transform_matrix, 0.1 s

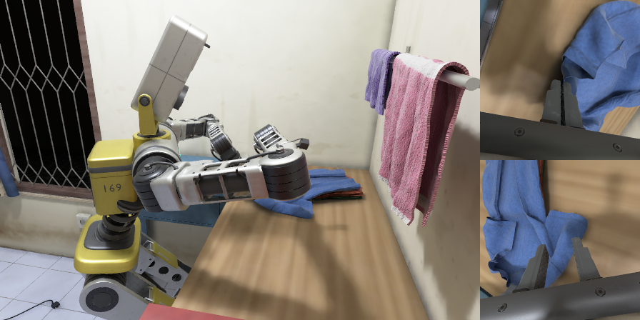R 456 -42 133, 52 28 -81, 10 -96 -26, 33. L 371 133 37, 52 -3 -85, 84 -16 52, 2. Base. Camera 69 -918 563, 22 91 -36, 97 -24 1
right matrix: 0.847 0.100 0.522 0.456 -0.056 -0.960 0.275 -0.042 0.529 -0.263 -0.807 0.133; gripper: 0.033
left matrix: 0.153 0.841 0.518 0.371 0.987 -0.159 -0.033 0.133 0.055 0.517 -0.854 0.037; gripper: 0.002
base: 0.000 0.000 0.000

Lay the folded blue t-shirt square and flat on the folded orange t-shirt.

right matrix: 0.847 0.100 0.523 0.456 -0.057 -0.960 0.275 -0.042 0.529 -0.262 -0.807 0.133
left matrix: 0.154 0.837 0.524 0.369 0.986 -0.161 -0.033 0.133 0.057 0.522 -0.851 0.035; gripper: 0.001
